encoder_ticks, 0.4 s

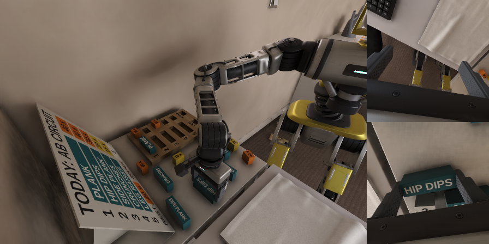R joints 69 49 -74 84 -103 89 48, 499 -291 34, 0 0 -100, -26 -97 0, 83. L joints 122 28 -102 81 -63 98 -128, 472 133 308, 0 0 -100, 0 -100 0, 110. Torso joints 310. Base. Camera 801 -174 521, -67 -44 -60, -55 84 0
2835,2605,1205,3005,873,3056,2599,83,3438,2367,890,2967,1333,3168,589,110,310,0,0,2048

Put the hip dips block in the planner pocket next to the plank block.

2845,2612,1210,3014,879,3070,2599,73,3439,2367,891,2968,1333,3168,590,110,310,0,0,2048
